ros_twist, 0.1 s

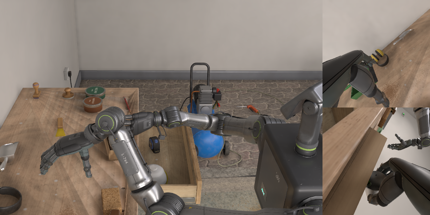R 677 -447 976, 94 -34 -7, 34 93 13, 64, tips 18 16 148, 25 99 149, 4 96 149, -15 93 145, -33 95 130. L 802 -41 1054, 17 4 -99, -98 10 -16, 114, tips 18 13 147, 25 -124 148, 5 -124 149, -15 -125 145, -33 -123 122. Camera 568 1076 1895, -5 -88 -48, -100 4 2

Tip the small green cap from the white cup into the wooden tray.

right_twist: {linear: {x: -0.008, y: 0.000, z: 0.004}, angular: {x: -0.04, y: -0.06, z: 0.00}}
right_gripper: {position: 0.049}
right_thumb: {thumb_x: 0.000, thumb_y: 0.000, thumb_z: 0.000}
right_index: {index_x: 0.000, index_y: 0.000, index_z: 0.000}
right_middle: {middle_x: 0.000, middle_y: 0.000, middle_z: 0.000}
right_ring: {ring_x: 0.000, ring_y: 0.000, ring_z: 0.000}
right_little: {little_x: 0.000, little_y: 0.000, little_z: 0.000}
left_twist: {linear: {x: 0.000, y: 0.000, z: 0.000}, angular: {x: 0.00, y: 0.00, z: 0.00}}
left_gripper: {position: 0.114}
left_thumb: {thumb_x: 0.000, thumb_y: 0.000, thumb_z: 0.000}
left_index: {index_x: 0.000, index_y: 0.000, index_z: 0.000}
left_middle: {middle_x: 0.000, middle_y: 0.000, middle_z: 0.000}
left_ring: {ring_x: 0.000, ring_y: 0.000, ring_z: 0.000}
left_little: {little_x: 0.000, little_y: 0.000, little_z: 0.000}
